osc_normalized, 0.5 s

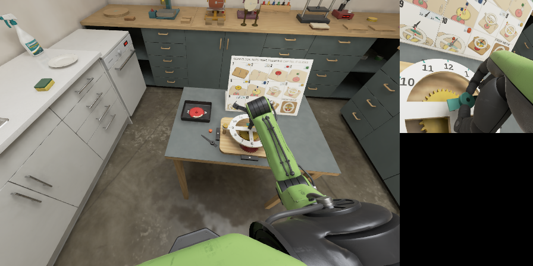R 523 -396 105, 0 -1 -100, 60 -80 1, 10, tips 18 29 107, 18 63 108, 7 45 62, -10 42 56. Base. Camera 122 -21 669, 59 -17 -79, -27 -96 0

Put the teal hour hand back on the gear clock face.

[0.006, 0.002, -0.060, -0.002, 0.000, 0.021, 1.00, 0.000, 0.000, 0.000, 0.000, 0.000, 0.000, 0.000, 0.000, 0.000, 0.000, 0.000, 0.000, 0.000, 0.000, 0.000]
